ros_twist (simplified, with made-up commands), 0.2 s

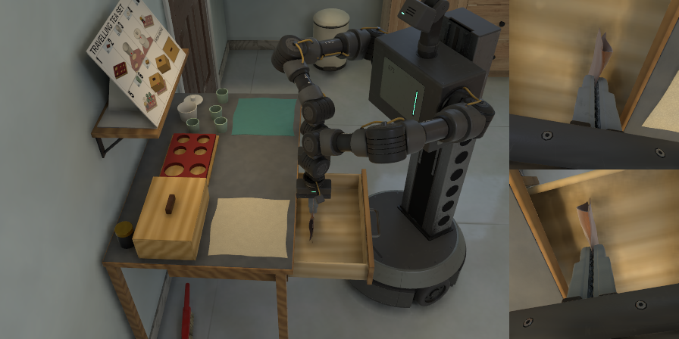R 461 -14 779, 0 0 -100, -86 51 0, 2. L 543 124 779, 0 0 -100, 86 -51 0, 2. Base. Camera 1160 1156 2083, -28 -68 -68, -90 43 -6

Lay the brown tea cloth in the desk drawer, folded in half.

right_twist: {linear: {x: -0.043, y: 0.023, z: -0.048}, angular: {x: 0.00, y: 0.00, z: 0.00}}
right_gripper: {position: 0.005}
left_twist: {linear: {x: -0.046, y: 0.026, z: -0.047}, angular: {x: 0.00, y: 0.00, z: 0.00}}
left_gripper: {position: 0.005}
cmd_vel: {linear: {x: 0.000, y: 0.000}, angular: {z: 0.00}}
